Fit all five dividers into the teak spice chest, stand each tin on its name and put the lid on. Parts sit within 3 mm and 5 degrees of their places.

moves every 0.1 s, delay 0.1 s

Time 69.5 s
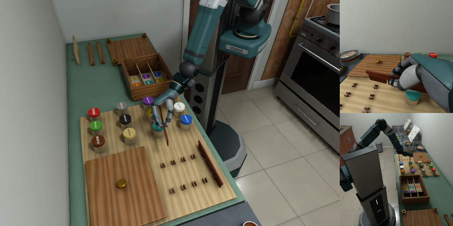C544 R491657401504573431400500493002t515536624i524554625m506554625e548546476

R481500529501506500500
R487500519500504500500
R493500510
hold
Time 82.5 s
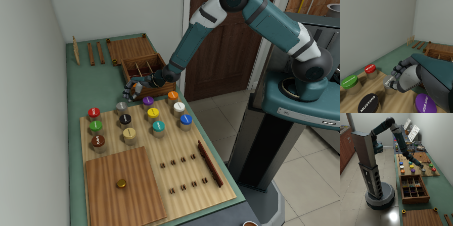C544 R453662436445574461440496580015t515531624i524562625m506562626e546551425

R490500447499491499500
R490500447499491499500
R490499447499492500500
R491499447498492500500
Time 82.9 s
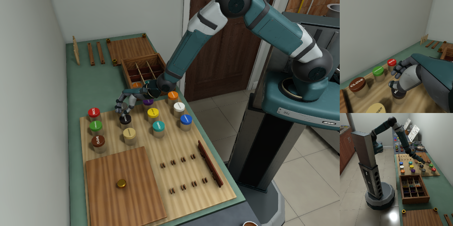C544 R448662413451574454430498571015t515531624i524562625m506562626e544552415

R491500447499492500500
R491500449499492500500
R492501454499493499500
R494500464499494499500
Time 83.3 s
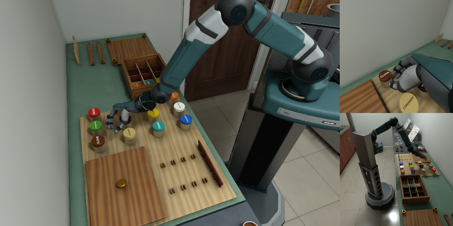C544 R445662391458573447422500562015t515531624i524562625m506562626e542554406

R496499477
R499500488500498500500
R500500496
hold
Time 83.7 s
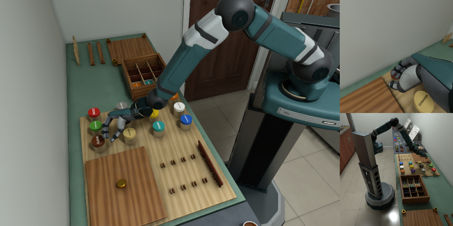C544 R444662385460574445420500559015t515531624i524562625m506562626e542555403

hold
B498500502
B493500509
B485500517
B476500524
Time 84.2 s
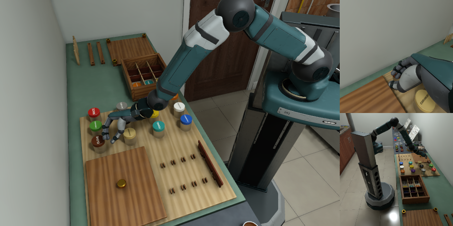C544 R446662381461574444418500557015t515531624i524562625m506562626e544555403

R501499500 B468500529
B461499535
B454499544
B448499552
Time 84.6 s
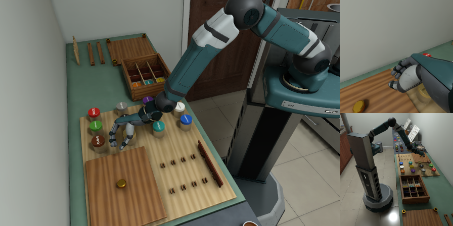C544 R457662373469574440411500546015t515531624i524562625m506562626e552555409

R500500501 B444498559
R500500499 B440498567
B436497571
B434497575
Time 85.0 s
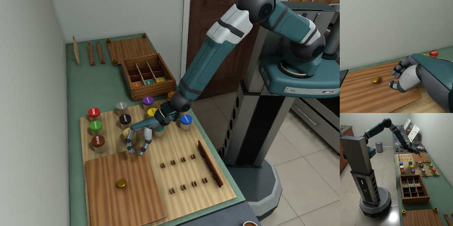C544 R476662367482573435404500527015t515531624i524562625m506562626e563555421

B434497577
R500501499500500500500 B434496579
B434496579
B436496575
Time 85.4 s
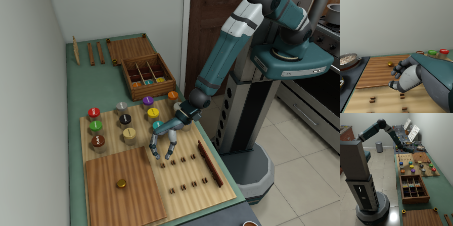C544 R501662363498573432400500503015t515531624i524562625m506562626e571555437

B439497572
B444497567
B448497563
R500500500 B454498555
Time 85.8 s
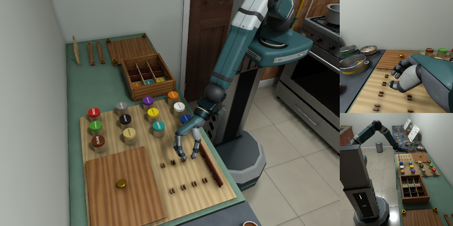C544 R522662365512573433402500482015t515531624i524562625m506562626e576555451

B461498546
B468499539
R500500499 B475499529
B483499520
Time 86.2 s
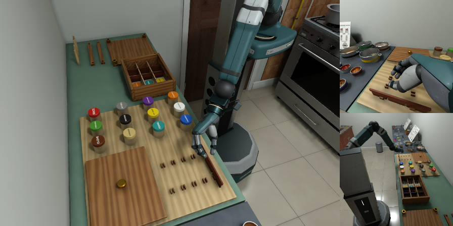C544 R535662369521573435405500469015t515531624i524562625m506562626e577555460

B492500511
R500501499
hold
hold
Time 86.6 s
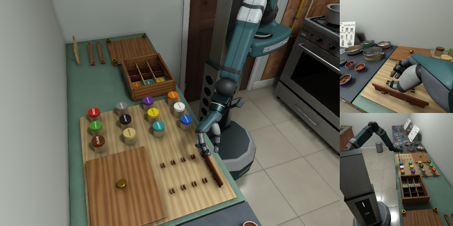C544 R537662370523573436406500467015t515531624i524562625m506562626e577555461

hold
hold
hold
hold
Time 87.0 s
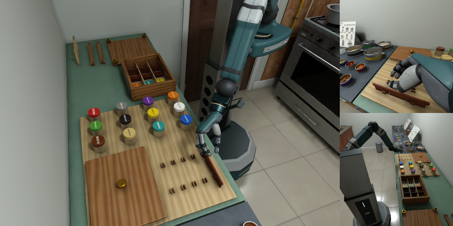C544 R538662369523573436406500466015t515531624i524562625m506562626e577555461

hold
R501509500
R501520500499500500500
R501532499
